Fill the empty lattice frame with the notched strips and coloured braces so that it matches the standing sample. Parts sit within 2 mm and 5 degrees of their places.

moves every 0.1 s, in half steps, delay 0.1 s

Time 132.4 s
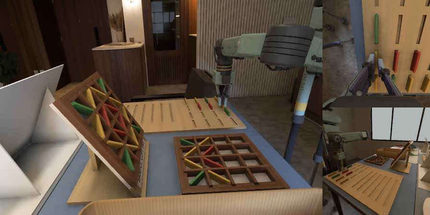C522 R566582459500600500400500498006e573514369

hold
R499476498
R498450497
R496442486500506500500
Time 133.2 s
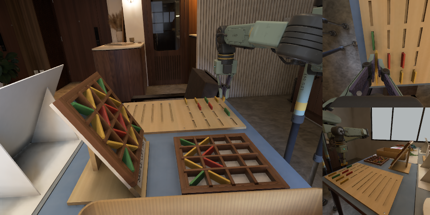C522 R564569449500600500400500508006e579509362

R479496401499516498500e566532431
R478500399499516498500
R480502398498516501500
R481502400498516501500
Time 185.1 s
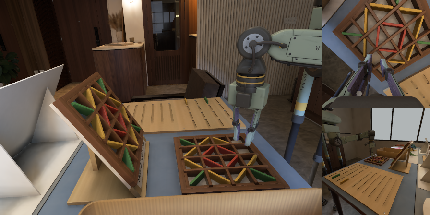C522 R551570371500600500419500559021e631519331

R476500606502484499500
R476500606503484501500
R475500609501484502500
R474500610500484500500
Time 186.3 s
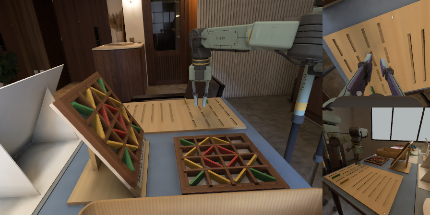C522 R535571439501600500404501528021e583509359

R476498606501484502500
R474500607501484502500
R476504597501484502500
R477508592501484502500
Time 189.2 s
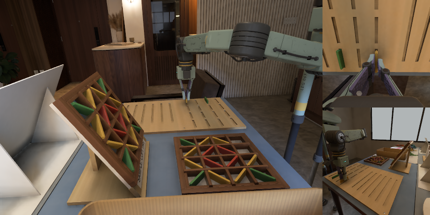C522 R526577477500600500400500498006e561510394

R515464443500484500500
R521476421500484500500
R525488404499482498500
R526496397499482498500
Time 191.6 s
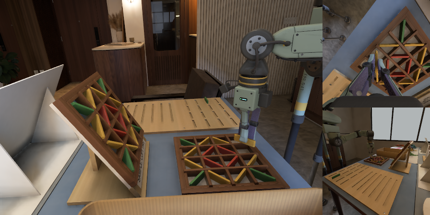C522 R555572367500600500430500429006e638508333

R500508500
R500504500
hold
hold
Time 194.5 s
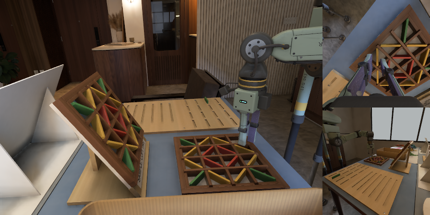C522 R555573369500600500428500430021e638509333

R498486580500518500500
R499494598500518500500
R497500603502518499500e436496514
R497500606502518499500e429496518
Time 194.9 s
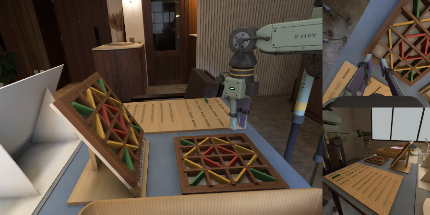C522 R554571390500600500419500442021e626506336

R497500606500518500500e425494523
R500500607500518500500
R499500605502516499500
R498500608502518499500
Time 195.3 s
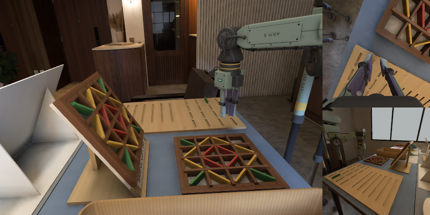C522 R554571410500600500412500452021e614504340

R497500603501518502500
R497500606501518502500
R498500608502518499500e408526556
R497500606502518499500e409534562
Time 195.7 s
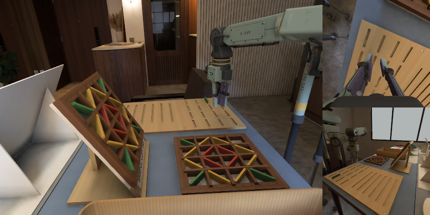C522 R553570433500600499407500464021e596502351

R496500604503516501500e421514571
R499500605501516502500e431496580
R499500605501518502500e435498587
R497504599500518500500
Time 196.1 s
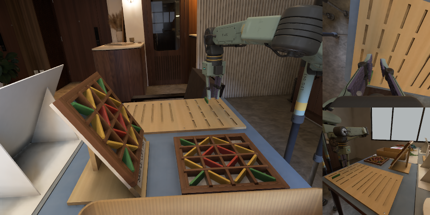C522 R553571456500600500403500476021e577505366

R497508590502518499500
R498512575503518501500
R498518557501518502500
R500520535501516502500
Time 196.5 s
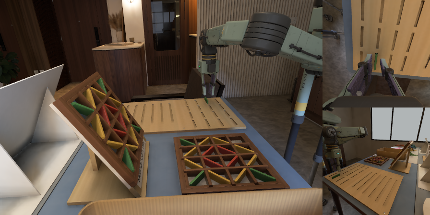C522 R552573474500600500401500489021e566506383

R499520519501514502500
R500516507502510499500
R501510502502504499500
R500504500
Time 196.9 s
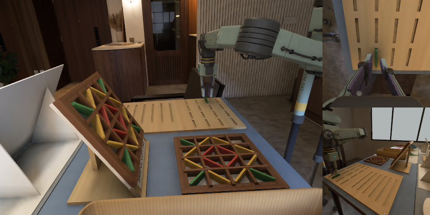C522 R552576478501600500400501498021e564509388

hold
hold
R500514500
R500526500
R500526500
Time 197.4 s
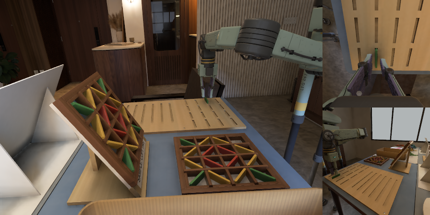C522 R552578478500600500400500498021e563510388

R500516500500500500479
R502510499
hold
R500502500
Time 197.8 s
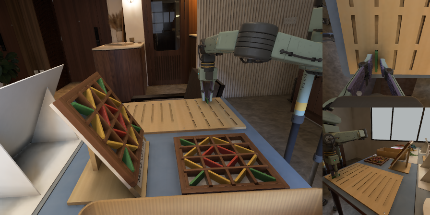C522 R552582478500600500400500498017e563512388

hold
hold
hold
hold
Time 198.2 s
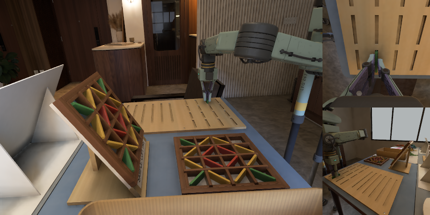C522 R552582478500600500400500498006e563512388

R500476500
R499452498
R500442484500508500500
R500448465500516500500
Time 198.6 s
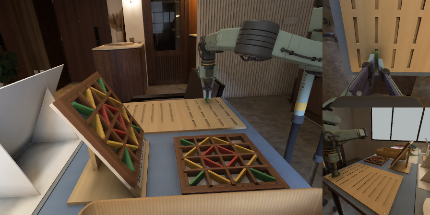C522 R552577478500600501400500498006e564509388

R502462439500520500500
R500474417497520499500
R502488404499518498500
R504498399499518498500
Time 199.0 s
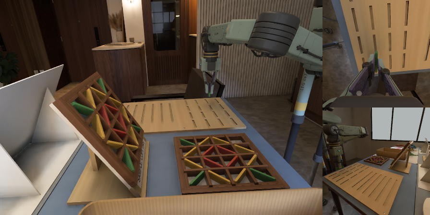C522 R552568466500600500401500511006e570507377

R503502397500520500500
R501500398498520501500
R501500398497518499500
R503500397499518498500
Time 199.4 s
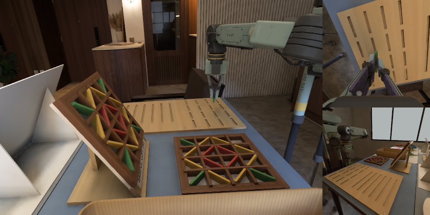C522 R553568444499600501403499526006e583510358

R503500397499520498500
R503502397497520499500
R503502397498520501500
R501500395500518500500
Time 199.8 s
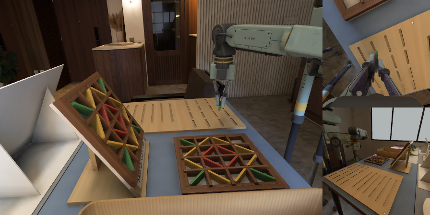C522 R553568421500600500408500539006e599515344

R503500397499518498500
R503502397497520499500
R502504404498520501500e570502478
R501506407498520501500e569488483
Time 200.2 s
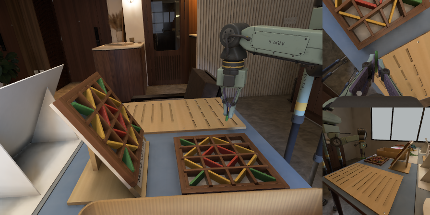C522 R554568399500600501415500552006e616521335

R501512426497518499500e550498487
R501516446499518498500e532512491
R500518465500518500500
R500518479500516500500
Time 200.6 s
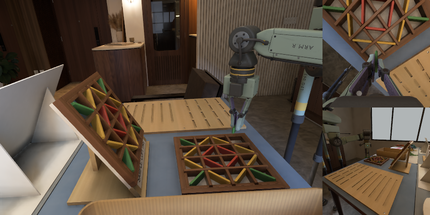C522 R554571381501600500424500565006e629522331

R499514491498510501500
R499512498
R501508502
R501504502
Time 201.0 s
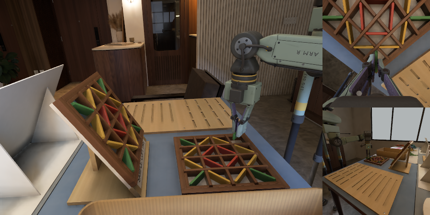C522 R554574380500600500428500570006e630523331

hold
hold
R500502500
R500506500502500499500
R500508500
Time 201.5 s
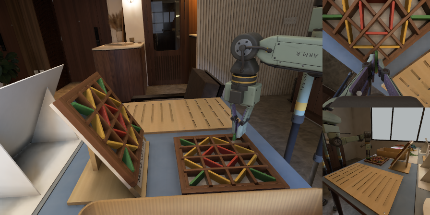C522 R554574380500600500428500569006e630524331

R500510500
R500512500
R500512500
R500510500
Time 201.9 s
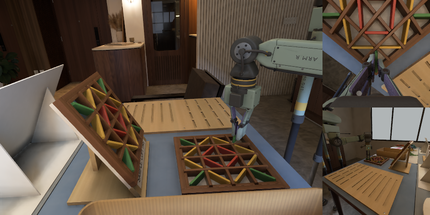C522 R554577380500600501428500570006e630525331

R500508500
hold
hold
hold
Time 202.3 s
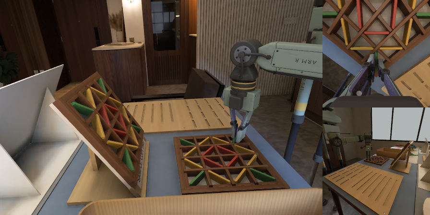C522 R554578380500600500428500570006e630526331

R500500500500500500515
hold
hold
hold
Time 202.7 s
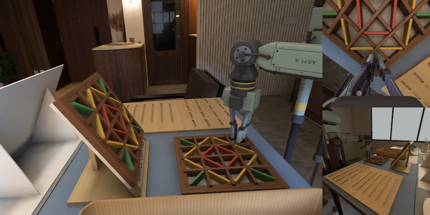C522 R554578380500600500428500570017e630526331

hold
hold
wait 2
R501486502
R501468502500500500524
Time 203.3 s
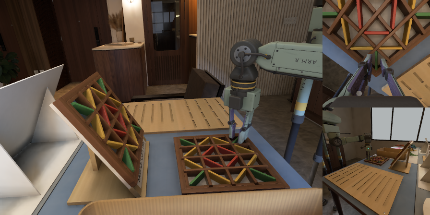C522 R554578380500600500428500570021e630526331

R503442501
R504426500500500500540
R509418499500500500540e510434510
R512420500500500500540e517424513
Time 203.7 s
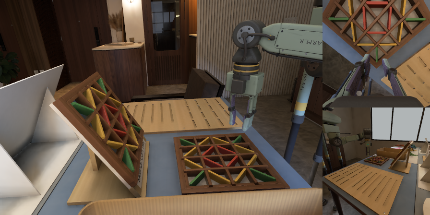C522 R555565380500600500428500570036e630520331

R512420500500500500540e514440513
R513422499502500499540
R512434500502500499540
R509448499500500500540
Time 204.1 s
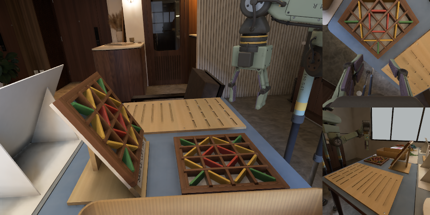C522 R558548380500600501428500569072e633507334

R507464500499500498540
R504480500499500498535
hold
R500498500
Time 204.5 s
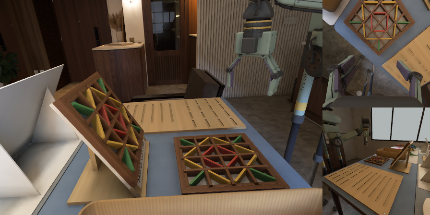C522 R559541380500600500428500570107e634503335

R500500500
hold
hold
hold
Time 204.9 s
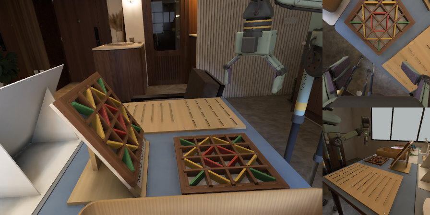C522 R559541380500600500428500570120e634503335

hold
hold
hold
hold
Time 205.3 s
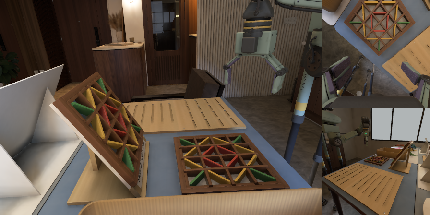C522 R559541380500600500428500570120e634503335

hold
hold
hold
hold
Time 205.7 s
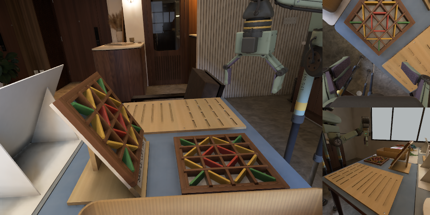C522 R559541380500600500428500570120e634503335

done
